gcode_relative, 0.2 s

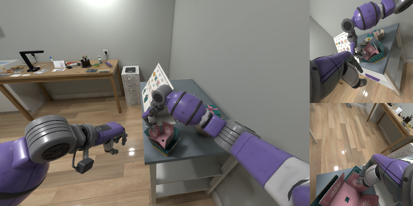R 549 -150 75, -29 -14 -95, 78 54 -32, 0, tips 15 39 125, 21 51 126, 4 52 124, -13 50 121. L 434 14 168, 6 -7 -100, -62 78 -9, 11, tips 15 -28 124, 15 -65 126, 7 -43 74, -10 -40 66. Base. Camera 170 -29 543, 76 -27 -60, -34 -94 0

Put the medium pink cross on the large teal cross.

T1 G91 G1 X1.2 Y1.2 Z10.0 A-0.8 B0.8 C0.0 S0.0
T2 G91 G1 X0.0 Y0.0 Z0.0 A0.0 B0.0 C0.0 S10.8
